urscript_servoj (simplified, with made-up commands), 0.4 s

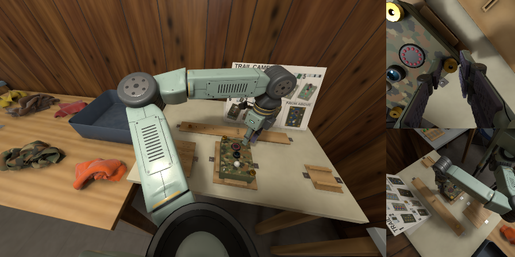R joints -39 110 78 117 67 92 -125, 604 -163 82, 0 0 -100, 70 -71 0, 26. Torso joints 618. Base. Camera 236 12 489, 69 10 -71, 15 -99 0
servoj([-0.6808, 1.9165, 1.3606, 2.0344, 1.1706, 1.5983, -2.1752])
rq_move(200)
set_torso([0.618])
set_base([0.000, 0.000, 0.0000])

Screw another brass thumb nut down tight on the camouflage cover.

servoj([-0.6750, 1.8891, 1.3465, 2.0348, 1.1873, 1.6232, -2.4794])
rq_move(236)
set_base([0.000, 0.000, 0.0001])
